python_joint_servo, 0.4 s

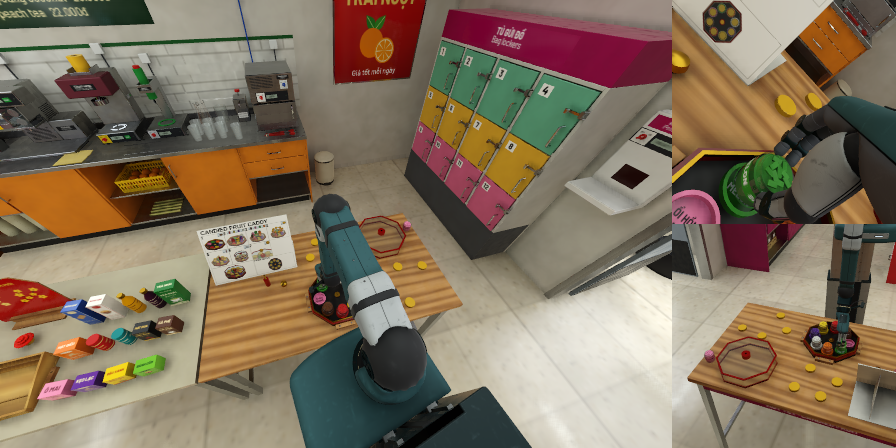R joints 4 75 110 -42 0, 520 -18 86, 0 0 -100, 100 -7 0, 40, tips 14 19 124, 21 75 125, 4 73 125. Torso joints 935. Base. Head -25 48. Camera 12 140 1066, 61 -28 -74, -42 -91 0
arm.servo_j([0.072, 1.308, 1.914, -0.727, 0.004])
arm.gripper.move(0.040)
arm.move_thumb(0.014, 0.019, 0.124)
arm.move_index(0.021, 0.075, 0.125)
arm.move_middle(0.004, 0.073, 0.125)
torso.move(0.935)
base.move(0.000, 0.000, 0.000)
head.move(-0.433, 0.834)

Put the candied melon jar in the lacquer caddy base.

arm.servo_j([0.070, 1.368, 1.866, -0.738, 0.005])
arm.gripper.move(0.025)
arm.move_thumb(0.015, 0.039, 0.119)
arm.move_index(0.020, 0.061, 0.122)
arm.move_middle(0.004, 0.066, 0.123)
